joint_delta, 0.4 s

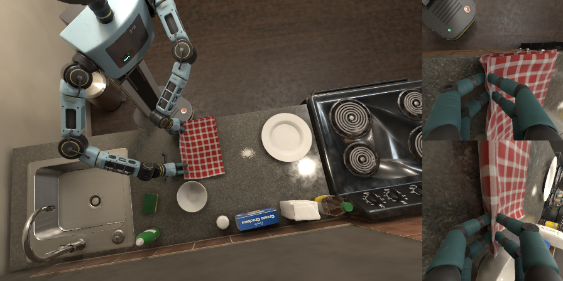R joints 40 61 -66 84 103 -29 -47, 558 -276 953, 50 50 -71, 50 50 71, 1, tips 19 -7 129, 19 11 130, -19 10 131, -19 -7 131. L joints 75 -21 -112 61 -108 80 134, 407 -121 952, 21 21 -96, 68 67 29, 0, tips 18 -1 128, 19 -18 129, -19 -10 131, -19 5 131. Torso joints 862. Camera 740 -278 2153, -13 17 -98, 81 59 -1

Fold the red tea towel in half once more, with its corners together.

R492500489486537516457499t500520489i500468478m500465475r500533477 L481483489476494490500500t500484489i500528486m500535476r500467476
